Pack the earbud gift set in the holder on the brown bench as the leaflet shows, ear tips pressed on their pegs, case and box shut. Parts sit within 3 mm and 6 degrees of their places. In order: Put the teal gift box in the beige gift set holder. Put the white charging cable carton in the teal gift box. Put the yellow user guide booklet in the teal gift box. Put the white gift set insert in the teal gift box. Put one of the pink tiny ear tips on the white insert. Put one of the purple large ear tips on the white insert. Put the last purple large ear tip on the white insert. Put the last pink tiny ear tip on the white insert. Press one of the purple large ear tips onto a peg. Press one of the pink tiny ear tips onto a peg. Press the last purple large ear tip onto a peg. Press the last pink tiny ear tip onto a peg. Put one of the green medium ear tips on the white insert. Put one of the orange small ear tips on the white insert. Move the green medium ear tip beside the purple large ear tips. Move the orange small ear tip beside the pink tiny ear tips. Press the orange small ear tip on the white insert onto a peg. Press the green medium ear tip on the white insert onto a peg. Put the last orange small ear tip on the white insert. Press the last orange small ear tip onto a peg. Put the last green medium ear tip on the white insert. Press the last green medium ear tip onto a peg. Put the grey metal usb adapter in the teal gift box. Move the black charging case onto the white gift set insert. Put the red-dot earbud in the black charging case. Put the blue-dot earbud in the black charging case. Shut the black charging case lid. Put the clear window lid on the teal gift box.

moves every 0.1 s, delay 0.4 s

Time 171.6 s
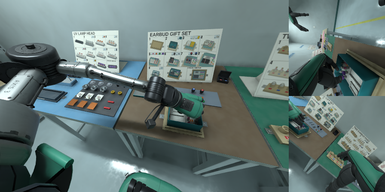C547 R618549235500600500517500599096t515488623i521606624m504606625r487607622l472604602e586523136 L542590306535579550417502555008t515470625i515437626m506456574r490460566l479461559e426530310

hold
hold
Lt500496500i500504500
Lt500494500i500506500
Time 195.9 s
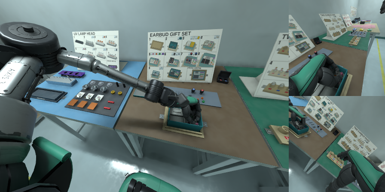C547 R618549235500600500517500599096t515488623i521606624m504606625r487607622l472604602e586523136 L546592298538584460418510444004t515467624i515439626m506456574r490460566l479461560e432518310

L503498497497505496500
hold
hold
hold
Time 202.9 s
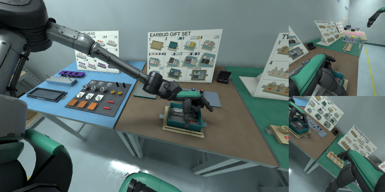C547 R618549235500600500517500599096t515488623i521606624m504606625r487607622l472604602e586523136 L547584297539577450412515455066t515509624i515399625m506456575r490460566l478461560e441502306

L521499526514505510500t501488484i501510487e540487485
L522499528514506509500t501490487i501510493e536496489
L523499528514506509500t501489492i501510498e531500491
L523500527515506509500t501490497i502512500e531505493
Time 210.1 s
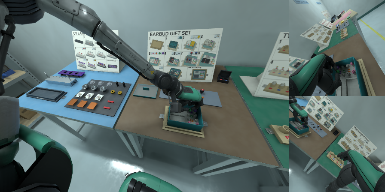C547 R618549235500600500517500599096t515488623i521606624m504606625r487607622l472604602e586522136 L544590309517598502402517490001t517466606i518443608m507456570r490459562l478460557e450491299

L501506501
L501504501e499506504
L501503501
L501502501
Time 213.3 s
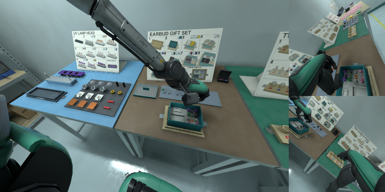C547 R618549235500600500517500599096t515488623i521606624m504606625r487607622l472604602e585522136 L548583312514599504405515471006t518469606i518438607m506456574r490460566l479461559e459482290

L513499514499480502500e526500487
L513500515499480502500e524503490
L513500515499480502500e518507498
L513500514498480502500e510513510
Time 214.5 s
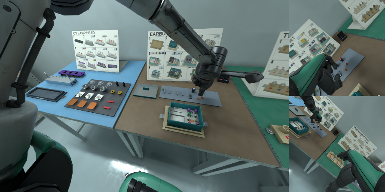C547 R618549235500600500517500599096t515488623i521606624m504606625r487607622l472604602e586522136 L561583329501600503452503412006t518469606i518438607m506456574r490460566l479461559e477490290

L503531503e503530513
Re500501500 L501527501e500527512
L500517500e498519509
L499508500e498510505
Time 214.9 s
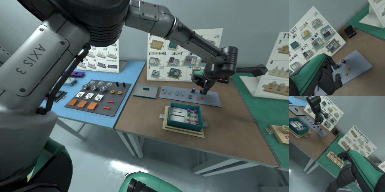C547 R618549235500600500517500599096t515488623i521606624m504606625r487607622l472604602e585522136 L566589335500600499475499403006t518469606i518438607m506456574r490460566l479461559e483505297

hold
hold
hold
hold
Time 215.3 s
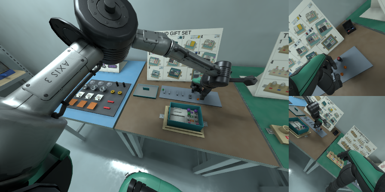C547 R618549235500600500517500599096t515488623i521606624m504606625r487607622l472604602e586522136 L566597335500600500476500403006t518469606i518438607m506456574r490460566l479461559e483513301

hold
L500499499
hold
hold
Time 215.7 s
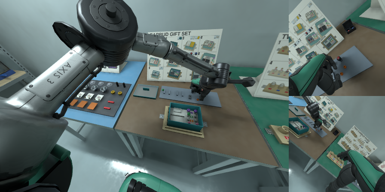C547 R618549235500600500517500599096t515488623i521606624m504606625r487607622l472604602e586522136 L566597335500600500476500403006t518469606i518438607m506456574r490460566l479461559e483514301

hold
L500506499
L500512499e500510503
L499515499e499516506
L499515500500499500500e497519507
L500513500e498519506
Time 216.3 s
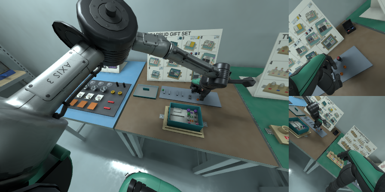C547 R618549235500600500517500599096t515488623i521606624m504606625r487607622l472604602e586523136 L566597335500600500476500403006t518469606i518438607m506456574r490460566l479461559e483514301

L500511500e499515504
L500506500
hold
hold
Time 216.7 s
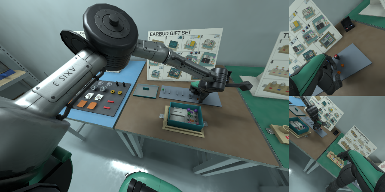C547 R618549235500600500517500599096t515488623i521606624m504606625r487607622l472604602e585522136 L566603334500600500476500403006t518469606i518438607m506456574r490460566l479461559e482520303

hold
L500501500
Le498506502
hold
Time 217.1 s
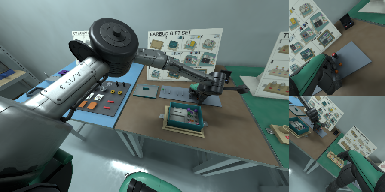C547 R618549235500600500517500599096t515488623i521606624m504606625r487607622l472604602e586522136 L566605335500600500477500403006t518469606i518438607m506456574r490460566l479461559e482522303

L500501499i499499501
hold
hold
L499500500
L499499501t500497500i500502501e497503502
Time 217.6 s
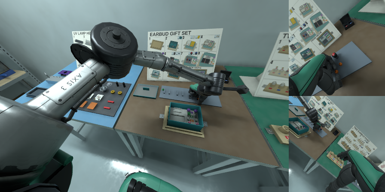C547 R618549235500600500517500599096t515488623i521606624m504606625r487607622l472604602e586522136 L566606335500600500477500403006t518469606i518438607m506456574r490460566l479461559e481524304

Lt500495500i501504501e496506503
L499500501i501505500
Li501505500
Li500505500
Lt500503499i500501499
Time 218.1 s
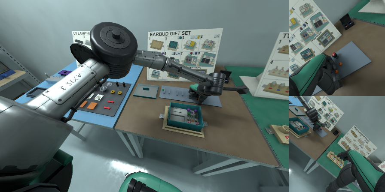C547 R618549235500600500516500599096t515488623i521606624m504606625r487607622l472604602e586522136 L566605335500600500476500403005t518467606i518438608m506456574r490460566l479461559e481525305

Lt500502499m500500499r500500499l500500499
Lt500499499i500502499m500500498r500499498l500500498
Lm500500497
Lr500499498
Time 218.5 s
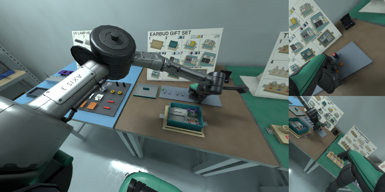C547 R618549235500600500517500599096t515488623i521606624m504606625r487607622l472604602e586522136 L566605335500600500477500403000t518464607i519442609m506456574r490460566l479461559e480525305

Ll500499499
L500499500
L500495500
L500489500e496500502
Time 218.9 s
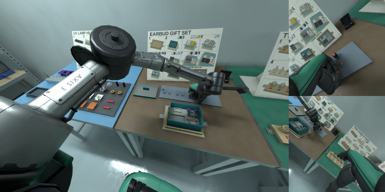C547 R618549235500600500517500599096t515488623i521606624m504606625r487607622l472604602e586522136 L566605335500600500477500403000t518465606i519443608m507456571r490459564l479461557e480525305

L500479500e493498503
L500470500
L499461500500502500500
L498459497501504500500
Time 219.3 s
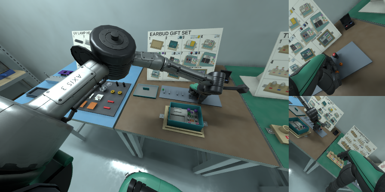C547 R618549235500600500517500599096t515488623i521606624m504606625r487607622l472604602e586522136 L565604335500600500476500403000t518465606i518444608m507456571r490459563l478460557e480525305

L494469493502510500500
L490483488502516499500
L488494486502519499500e474489506
L487498486502519499500
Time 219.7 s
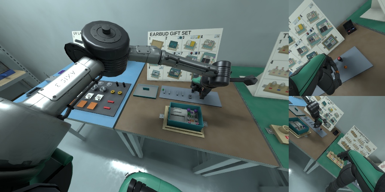C547 R618549235500600500517500599096t515488623i521606624m504606625r487607622l472604602e586522136 L565591335500600500475500403000t518465606i518444608m507456571r490459563l478460557e476520306

L488500485502519499500
L488500485502519498500
L488500485501519498500
L487499486501519498500t500499500i501502499m500500499
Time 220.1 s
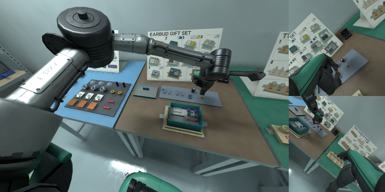C547 R618549235500600500516500599096t515488623i521606624m504606625r487607622l472604602e586522136 L562585330501600503455504411000t518465606i518444608m507456571r490459563l478460557e466515308

L487499486501519498500e474499502
L488500485502519497500e475499501
L488500485502519497500e475498500
L488500486501519497500
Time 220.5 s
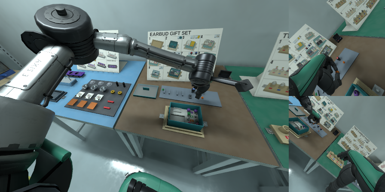C547 R618549235500600500517500599096t515488623i521606624m504606625r487607622l472604602e586522136 L557585325504600505435507424000t518465606i518444608m507456571r490459563l478460557e457515310

L487499486500519498500
L487499486500519498500
L488499486501519497500
L488500487501519497500
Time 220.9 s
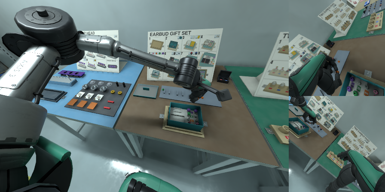C547 R618549235500600500516500599096t515488623i521606624m504606625r487607622l472604602e586522136 L553585319509599507417511445000t518465606i519444608m507456570r490459563l478460557e447515311

L489502488500517497500
L491504490499514498500e491496498
L495509493499509499500
L498512497
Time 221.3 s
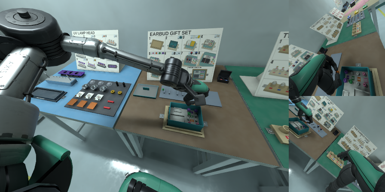C547 R618549235500600500517500599096t515488623i521606624m504606625r487607622l472604602e586522136 L547585312514599505405515472000t518465606i519444608m507456570r490459563l478460557e436515310

L499510499500501500500
hold
hold
hold
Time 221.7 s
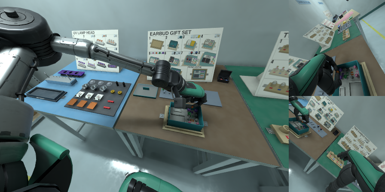C547 R618548234500600500516500599096t515488623i521606624m504606625r487607622l472604602e586522136 L544586309517598502402517488000t518465606i519444608m507456570r490459563l478460557e433514309

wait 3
L498501493
L496502487
L495506483
L496509485
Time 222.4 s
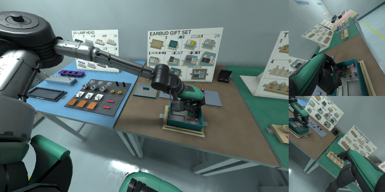C547 R618548234500600500517500599096t515488623i521606624m504606625r487607622l472604602e586522136 L544589308517598502402517489000t518465606i519444608m507456570r490459563l478460557e433516309

L497513490
L499513496500501500500
L500510499
L501505501
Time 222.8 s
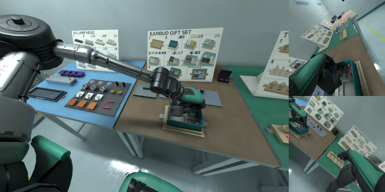C547 R618548234500600500517500599096t515488623i521606624m504606625r487607622l472604602e586522136 L543590304517598502402517489000t518465606i519444608m507456570r490459563l478460557e432517310

L501503501
L501503501
L501503501
hold
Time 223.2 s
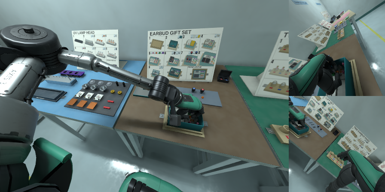C547 R618548234500600500516500599096t515488623i521606624m504606625r487607622l472604602e586522136 L542595302517599502402517490000t518465606i519444608m507456570r490459563l478460557e432522310

hold
hold
Lt500499500
Lt500500499i500501500
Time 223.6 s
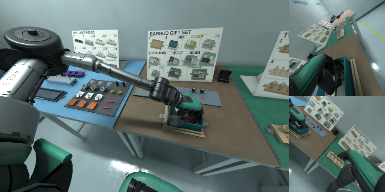C547 R618548234500600500516500599096t515488623i521606624m504606625r487607622l472604602e586522136 L543597302517599502402517490000t518465606i519444608m507456570r490459563l478460557e433523311

Lt500501500i500499500
Lt500502500i500498500
Lt500503501i500497500
Lt500503500i500497500
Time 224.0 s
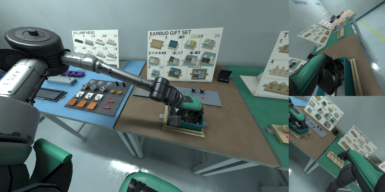C547 R618548234500600500517500599096t515488623i521606624m504606625r487607622l472604602e586522136 L543597302517598502402517490000t518465606i519444608m507456570r490459563l478460557e433523311

Lt500501500i499496500m500500502r500500502l500500501
Lt500499500m500500503l500500502
Lm500500503
Lm500500502r500501501
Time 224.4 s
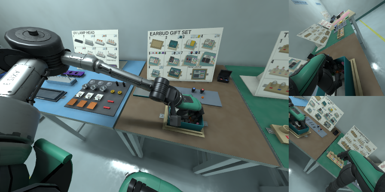C547 R618548234500600500517500599096t515488623i521606624m504606625r487607622l472604602e586522136 L543597302517598502402517490004t518468606i519442608m507456570r490459563l478460557e433523311

Lr500501501l500501501
hold
Lm500500501
L500497500l501500500
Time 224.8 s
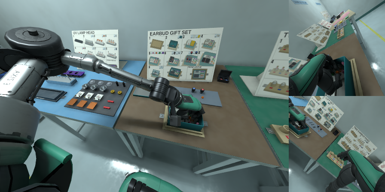C547 R618548234500600500517500599096t515488623i521606624m504606625r487607622l472604602e586522136 L543597302517598502402517490005t518468606i518438608m507456573r490460566l478461559e433523311

L499492499
L499484499
L499475500e496480495
L500472501502502501500e499475494
Re500498500 L500476501504505502500e502476494
L501485500507509502500e505481495
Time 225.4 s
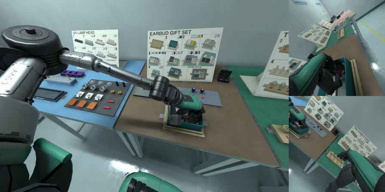C547 R618548234500600500516500599096t515488623i521606624m504606625r487607622l472604602e586522136 L542594302517598502402517490005t518468606i518438608m507457574r490460566l479461559e432521310

L501493501509511502500
L500497502511512502500
L500499502511513502500
L500500501511513502500
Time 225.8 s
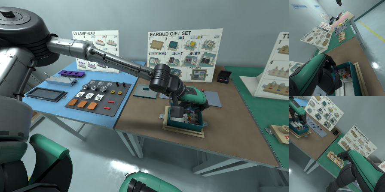C547 R618549235500600500516500599096t515488623i521606624m504606625r487607622l472604602e586522136 L543585303516599506401516498005t518468606i518438608m507457574r490460566l479461559e433512308

L500499502511513501500
L499499502511513500500
L499500502511514499500
L499500501511514499500
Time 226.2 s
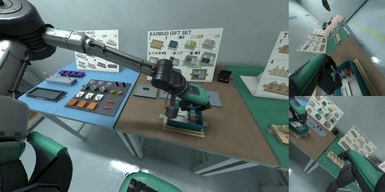C547 R618548235500600500517500599096t515488623i521606624m504606625r487607622l472604602e586522136 L543584304515597517402513515005t518468606i518438608m507457574r490460566l479461559e434509307

L499500501511514498500e500499499
L499499501510513498500
L499499502509511498500
L499500501507509498500
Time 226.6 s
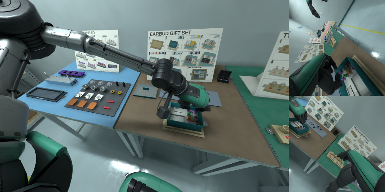C547 R618549235500600500517500599096t515488623i521606624m504606625r487607622l472604602e585522136 L543583305519594529407508535005t518468606i518438608m507457574r490460566l479461559e434508307

L500500501505507498500
L500500500503504499500
hold
hold
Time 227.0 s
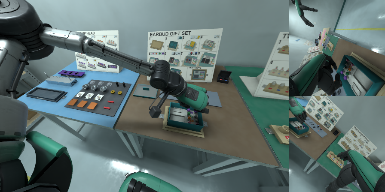C547 R618549235500600500517500599096t515488623i521606624m504606625r487607622l472604602e586522136 L543583306528588538415504553005t518468606i518438608m507457574r490460566l479461559e433509307

hold
Lt500501501i499499502
Lt500508509i497491511
Lt501520517i497474517
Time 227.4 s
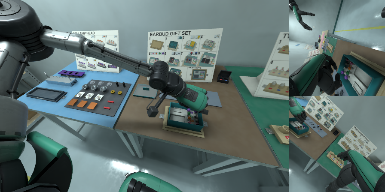C547 R618549235500600500517500599096t515488623i521606624m504606625r487607622l472604602e586522136 L543583306530587540417503556005t518468606i518438608m507457574r490460566l479461559e432510307

Lt499534515i497465512
Lt498534507i500471503
Li501483498
Lt498511498
hold
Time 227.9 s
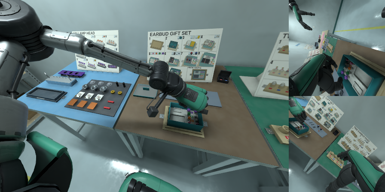C547 R618549235500600500517500599096t515488623i521606624m504606625r487607622l472604602e586522136 L543583306530587540417503556040t518489623i514411625m507457574r490460566l479461559e432510307

hold
hold
L500498500t500499501i500506502
L500496500t500493502i500513502
Lt500487501i500517501
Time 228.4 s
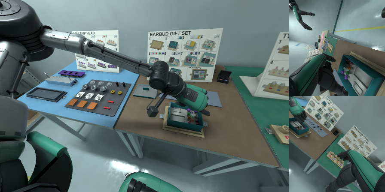C547 R618549235500600500517500599096t515488623i521606624m504606625r487607622l472604602e586522136 L543583306530587539417503556072t515512623i515394624m507457574r490460566l479461559e432510307

L500498500t500486501i500512500
Li500510500
Li500512500
Lt500497498i500512500
Lt500492500i500512500
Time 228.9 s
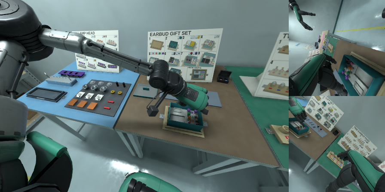C547 R618549235500600500517500599096t515488623i521606624m504606625r487607622l472604602e586522136 L543583306530587539417503556055t515504625i515411625m507457574r490460566l479461559e432509307

Lt500489500i500512500
Lt500489500i500512500
Lt500490500i500506500
Lt500490500i500505500
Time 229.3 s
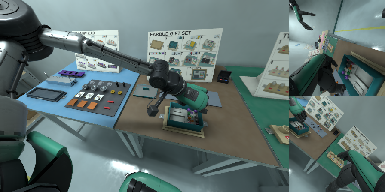C547 R618549235500600500517500599096t515488623i521606624m504606625r487607622l472604602e586522136 L543582306530587539417503556041t515495624i515423626m507457574r490460566l479461559e432509307

L500503500t500489500
L500508500t500488500
L500511500t500498499i500504499m500500499
L499510500t500500499i500500499m499500500
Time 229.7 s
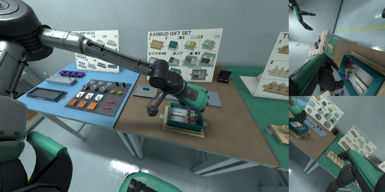C547 R618549235500600500517500599096t515488623i521606624m504606625r487607622l472604602e586522136 L543582306530587539417503556020t515481625i515436626m507457574r490460566l479461559e432509307

L499507500t500499500i500500499e504499500
Lt500496500i500501500m500500499r500500499l500500499e501499500
Lm500500497r500500498
Ll500500498
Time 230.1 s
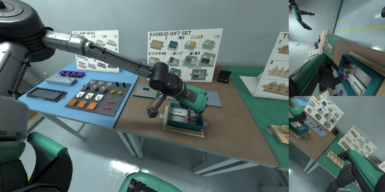C547 R618549235500600500517500599096t515488623i521606624m504606625r487607622l472604602e586522136 L543586306530587540417503556008t515472624i516440625m507456574r490460566l479461559e433511308

Li500497500m500500501r500500501l500500501
hold
hold
Lm500500501
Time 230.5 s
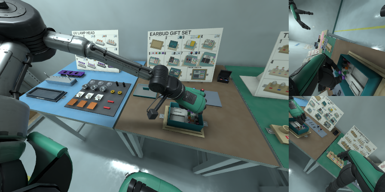C547 R618549235500600500517500599096t515488623i521606624m504606625r487607622l472604602e585522136 L543587306530587540417503556005t515469624i516441625m506456573r490460565l479461558e433510308

L500500499
hold
hold
L500505500
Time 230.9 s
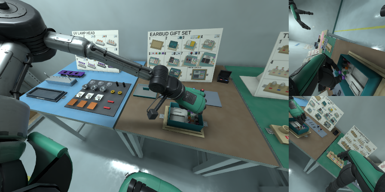C547 R618549235500600500517500599096t515488623i521606624m504606625r487607622l472604602e586522136 L543587306530587540417503556006t515468624i516439625m506456574r490460566l479461559e433511308

L500510500
L499513500
L499512500
L499511499
